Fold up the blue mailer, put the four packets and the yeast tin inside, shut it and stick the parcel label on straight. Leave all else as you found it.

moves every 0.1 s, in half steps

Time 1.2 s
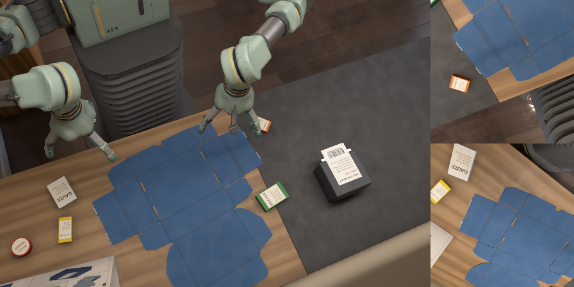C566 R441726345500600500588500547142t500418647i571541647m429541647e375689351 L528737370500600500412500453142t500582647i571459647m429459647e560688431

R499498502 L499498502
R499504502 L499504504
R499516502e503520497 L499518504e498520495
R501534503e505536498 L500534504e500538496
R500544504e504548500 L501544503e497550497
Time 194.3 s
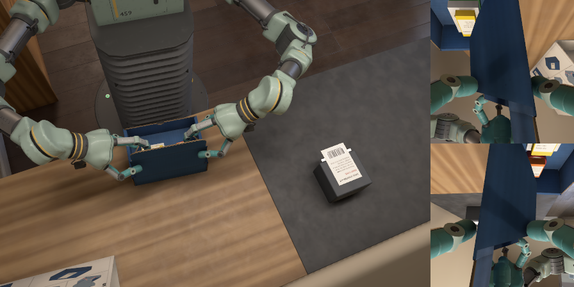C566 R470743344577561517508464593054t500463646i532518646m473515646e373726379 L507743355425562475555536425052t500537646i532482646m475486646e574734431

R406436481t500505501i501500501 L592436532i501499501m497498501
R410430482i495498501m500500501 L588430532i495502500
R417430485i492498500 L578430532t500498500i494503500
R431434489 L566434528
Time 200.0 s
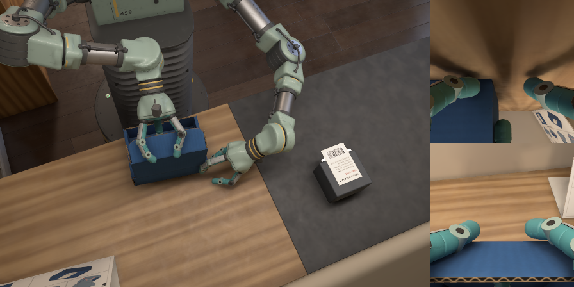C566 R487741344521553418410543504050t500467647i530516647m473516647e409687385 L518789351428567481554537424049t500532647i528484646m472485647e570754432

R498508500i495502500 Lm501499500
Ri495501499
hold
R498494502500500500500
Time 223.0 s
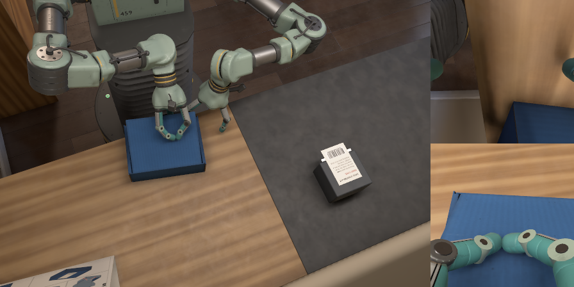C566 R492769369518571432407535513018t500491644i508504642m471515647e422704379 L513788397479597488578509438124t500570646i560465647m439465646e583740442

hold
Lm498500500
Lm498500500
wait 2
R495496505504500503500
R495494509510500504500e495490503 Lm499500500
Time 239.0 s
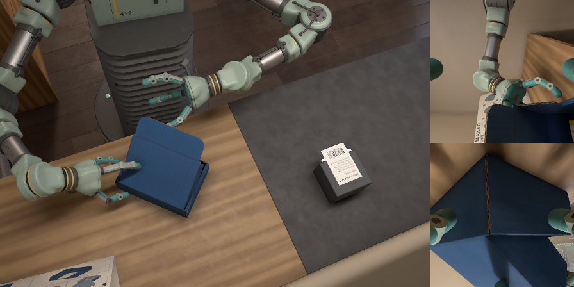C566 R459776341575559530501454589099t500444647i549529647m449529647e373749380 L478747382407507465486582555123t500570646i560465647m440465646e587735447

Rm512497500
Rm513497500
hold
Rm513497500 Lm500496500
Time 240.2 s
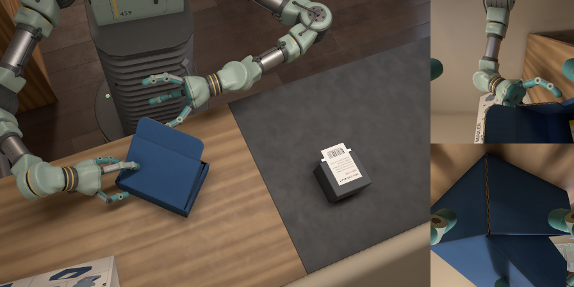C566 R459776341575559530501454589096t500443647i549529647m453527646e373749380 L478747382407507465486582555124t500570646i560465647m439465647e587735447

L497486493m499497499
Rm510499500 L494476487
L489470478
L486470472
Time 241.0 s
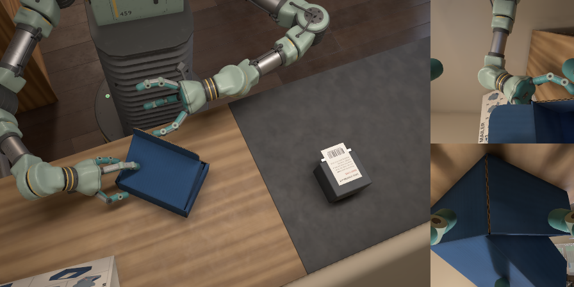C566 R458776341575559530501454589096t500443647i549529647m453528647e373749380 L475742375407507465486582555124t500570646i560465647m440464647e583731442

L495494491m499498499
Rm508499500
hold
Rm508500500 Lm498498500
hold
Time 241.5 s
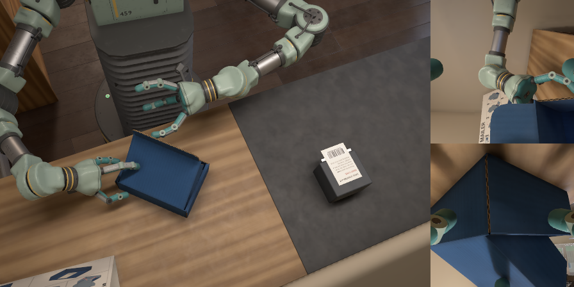C566 R458776341575559530501454589096t500443647i549529647m453528647e373749380 L475742374407507465486582555123t500570646i560465647m440464646e582730441

Rm507500500
hold
L500498502m497498500
L502500510
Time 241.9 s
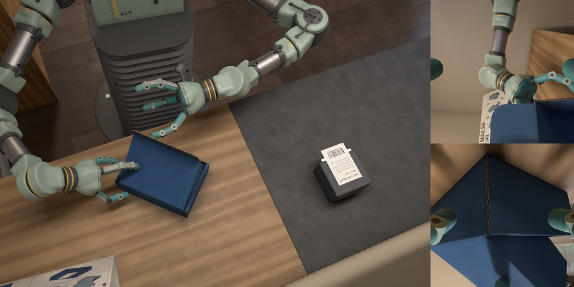C566 R458776341575559530501454589096t500443647i549529647m452528647e373749380 L475741374407507465486582555124t500570646i560465647m440464647e582730441

Rm507500500 L507502521m497499499
Rm506500500 L513510536
L519516549
L520526556
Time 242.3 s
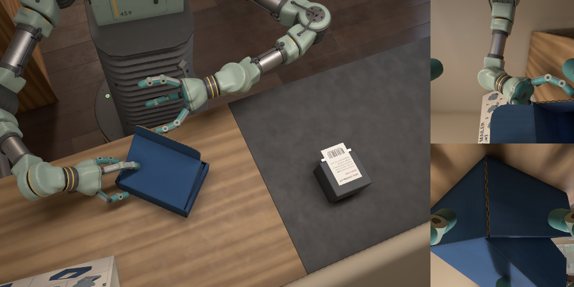C566 R459777341575559530501454589096t500443647i549529647m454528647e373749380 L477743379407507465485582555124t500570646i560465647m439464646e584731444

Rm504500500 L522534556
Rm503500500 L520538556
Rm502500500 L520540554m500501500
Rm500499500 L520534554m501501501
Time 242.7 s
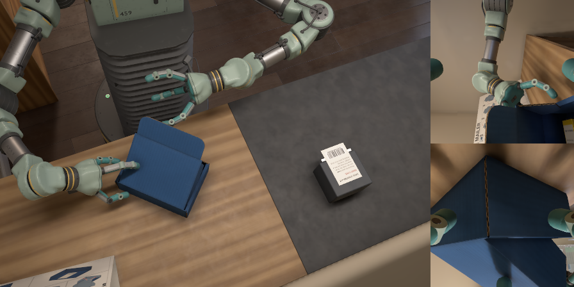C566 R459777341575560530501454589095t500443647i549529647m455528647e373749380 L480749386407507465486582555125t500570646i560465647m438464646e588736451

L518528553
Rm499499500 L517518547
Rm497500500 L514510541
Rm497500500 L510504530m501500500
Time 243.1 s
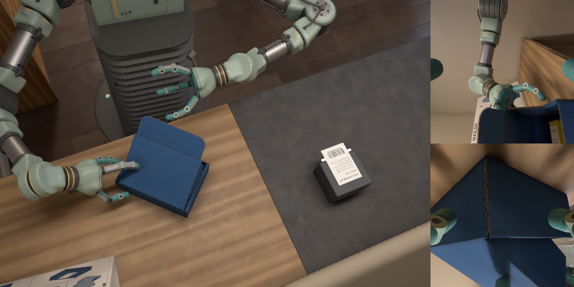C566 R459777342574560530501454589096t500443647i549529647m454528647e373749380 L482752393407507465485582555124t500570646i560465647m439465647e591739457

hold
Rm498500500
hold
hold
L502486498499510492500t500496501i496502500m503502500
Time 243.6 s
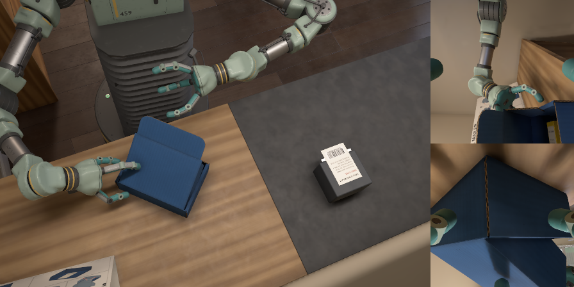C566 R459777341574560530501454589097t500443647i549529647m452528647e373749380 L483753395407507465486582555124t500570646i560465647m439465647e592739459

R499498504 L507472493499522482500t500488501i490506500m510506500
R501498506 L512454488499536469500i490506500m510506500
L517442482498546459500t500491500i490506500m510506500e464356446
R501498506 L517436470497554451500i490506500m510506500e446356431
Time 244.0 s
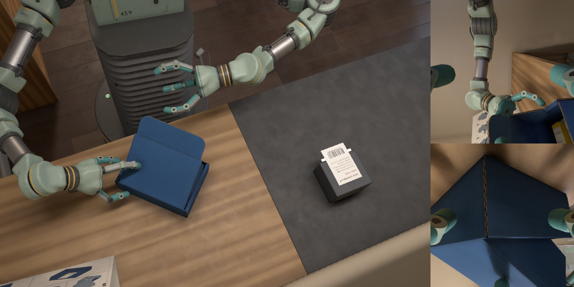C566 R459777342574560530501455589097t500443647i549529647m452528647e373750381 L484747393404520481507583555098t500558647i549472647m450471647e590725455

R499496506 L514434460498556447500t500497500i490506500m510506500e426366416
R499496506 L508436447498558445500t500495500i490506500m510506500e402374400
L502440436498558445500t500492500i490506500m510506500
L491450426498558447500t500491500i490506500m510506500
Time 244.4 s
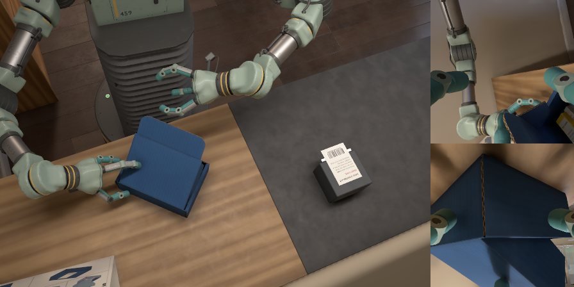C566 R459777342574560530501454589097t500443647i549529647m452528647e372750381 L486739386412546509544577546076t500551647i537479647m462478647e579706442

L482464420498558447500t500492500i489506500m511506500
L468484418497554451500t500489500i489506500m511506500
L461506423499550455500t500488500i490506500m511506500
L466530448499538467500t500488500i495503500m505503500
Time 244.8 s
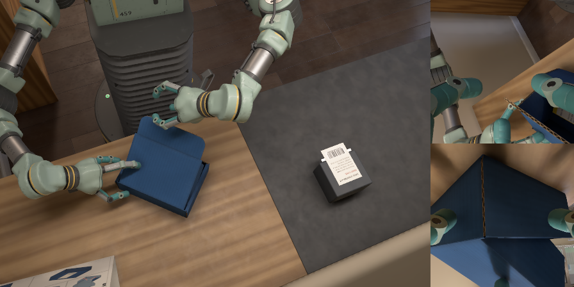C566 R459777342574560530501454589097t500443647i549529647m452528647e372750381 L483737374431566530573562529048t500538647i525486647m475485647e554696424

L479550477499524480500t500487500i496502500m504503500
L496564512t500497499i496502499m504502499
L513570534t500495498i492505497m509505497
L519576547t500498500i499500500m501501500
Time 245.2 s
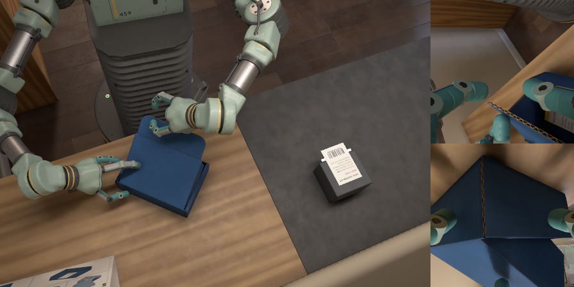C566 R459777342574560530501454589097t500443647i549529647m452528647e372750381 L482747374438570535578558523034t500530646i519489645m481488646e546698418

L518580551t500494499i497502499m503502499
L515582547t500494499i497502499m504502499
L514582541t500498500i503498501m497498501
L511576532m495498501
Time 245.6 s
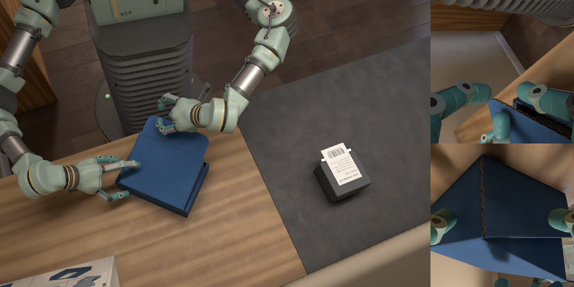C566 R459777342574560530501454589097t500443647i549529647m452528647e372750381 L485759380438570535578558523030t500525646i519489645m481488646e554703421

L510566526m493497502
L507550519t500501501
L504532513m496499501
hold
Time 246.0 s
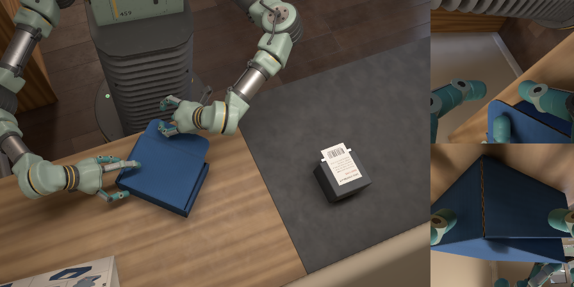C566 R459777342574560530501454589097t500443647i549529647m452528647e372750381 L486767383438570535578558523037t500526647i522487646m477486647e557708421

hold
hold
hold
L499510504493494503500
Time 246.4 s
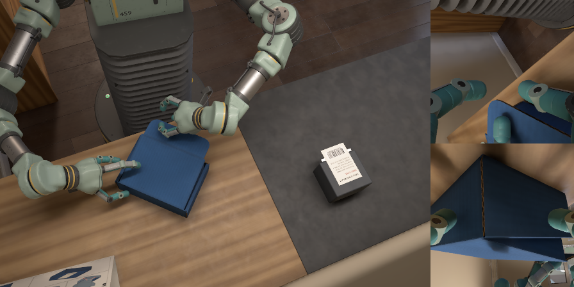C566 R459777342574560530501454589097t500443647i549529647m452528647e372750381 L486767383438570535578558523037t500526647i522487646m476486647e558708421

L499522506487486504500m499501500
L497532506481480507500m500501500
L495534503476476509500
L494532501476474510500
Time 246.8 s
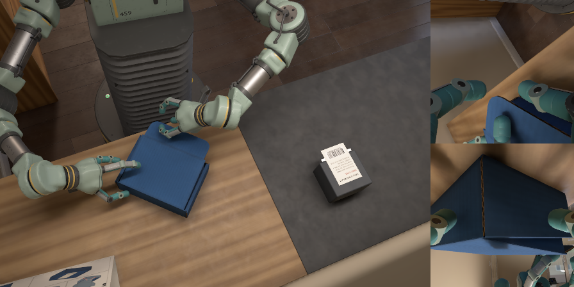C566 R459777342574560530501454589097t500443647i549529647m452528647e372750381 L485772383433571522574562524037t500526647i522487647m477487647e563710425

L492526499474472510500
L490518496476472510500
L490510496476474510500
L490504496480478509500
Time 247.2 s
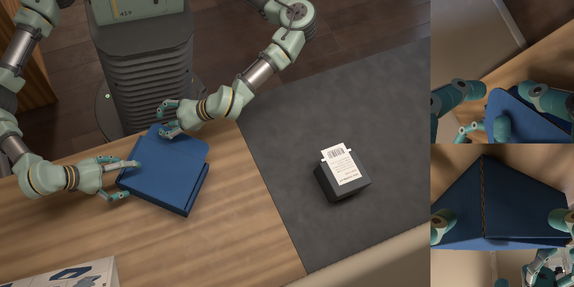C566 R459777342574560530501454589097t500443647i549529647m452528647e372750381 L484775381428569504567569526036t500526647i522487647m477487647e570713430

L494500497485484508500
L496498497489490504500
hold
hold
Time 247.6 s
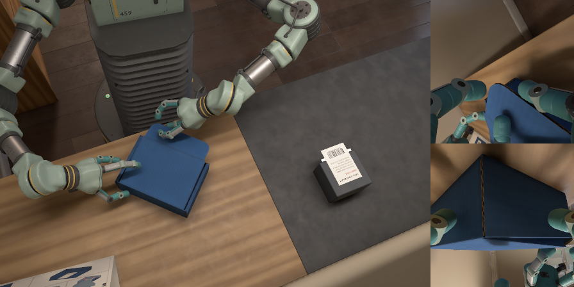C566 R459777342574560530501454589097t500443647i549529647m452528647e372750381 L483775380426567496564572526036t500526647i522487647m477487647e572713432

hold
hold
L506498513511510496500
L515498523522522491500
L521500534530532486500m500501500
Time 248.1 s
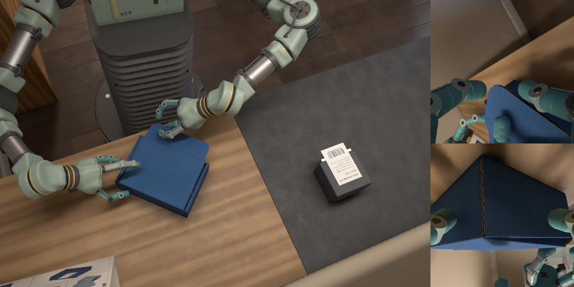C566 R459777342574560530501455589097t500443647i549529647m452528647e372750381 L484775381427568501566571526037t500526647i522487647m477486647e572713431

L523500536534536487500
L521502534532534487500
L516504527528530488500
L511506520522524491500
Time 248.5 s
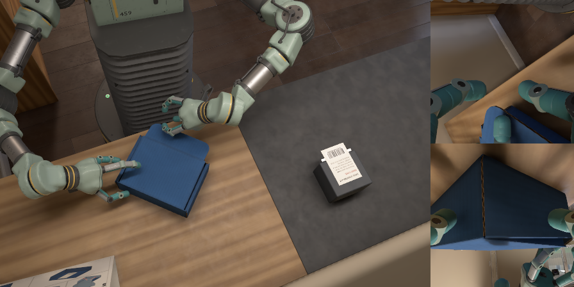C566 R459777342574560530501454589097t500443647i549529647m452528647e372750381 L487776386433571522574563525037t500526647i522487647m477487647e566712427

L508508515517518495500
L504508511m500501500
hold
hold
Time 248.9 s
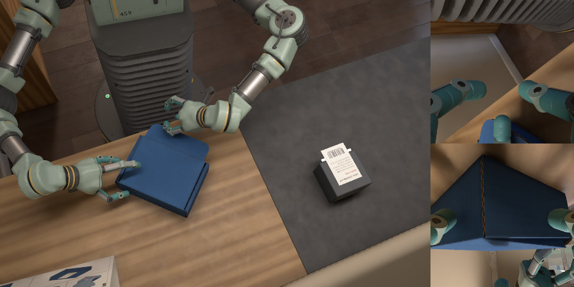C566 R459777342574560530501454589097t500443647i549529647m452528647e372750381 L488777388438570534578558523036t500526647i522487647m478487647e563713424

hold
hold
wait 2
L498502502494494501500
L496506499487488504500
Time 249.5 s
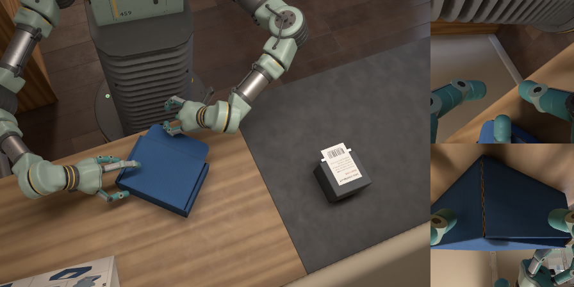C566 R459777342574560530501454589097t500443647i549529647m452528647e372750381 L488778389437570533578558523036t500526647i522487647m478488647e563713424

L493502493483482505500
L492496489483482507500
L489486480487486506500m499499501
L486480474491490505500
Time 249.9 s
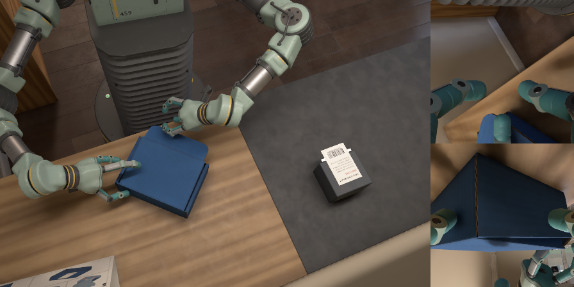C566 R459777342574560530501455589097t500443647i549529647m452528647e372750381 L487778386433571522574563524035t500526647i522487647m479488647e567714427

L485476467491490503500m498499501
Rt500501500 L481478463489488504500
L481482463483482505500m495498501
Rt500502500 L479488464478476509500e509500507
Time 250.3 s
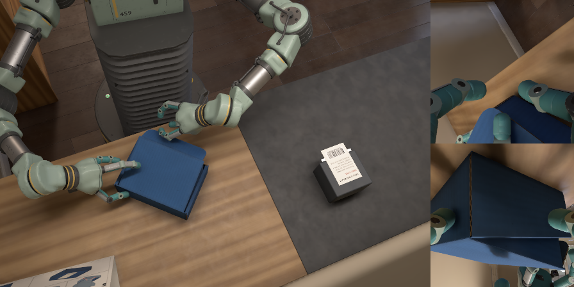C566 R459777342575560530501455589098t500442647i549529647m452528647e372750381 L484775380430570514571566525035t500526647i522487647m479488646e566713426

L479496466472472510500m495497501
Rt500503500 L479498468470468512500m495498501
L483500477476476509500
L490498486485484506500
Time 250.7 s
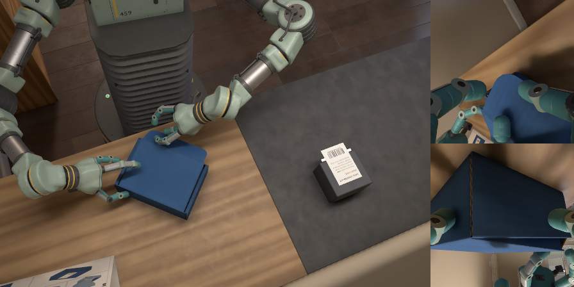C566 R459777342574560530501455589097t500443647i549529647m452528647e372750381 L481775375426567494564572526037t500526647i522487647m477486647e569713429

Rt500503500
Rt500504500
Lm498500500
L500498502
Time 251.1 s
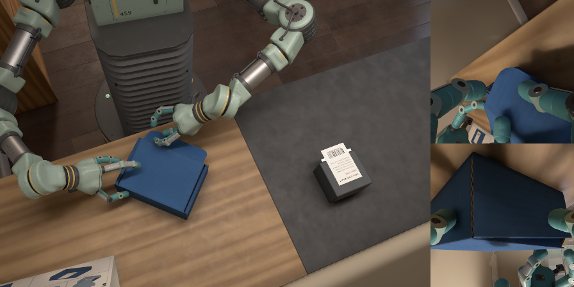C566 R459777342574560530501455589096t500444646i549529647m452528647e372750381 L480775374426567492563573526037t500526647i522487647m476486647e569713429

Lm499500500
L499500504
L504506515m500501500
L508514528502498500500
L512520538508494501500t500500499m501501500
L513520547514488502500m502500500
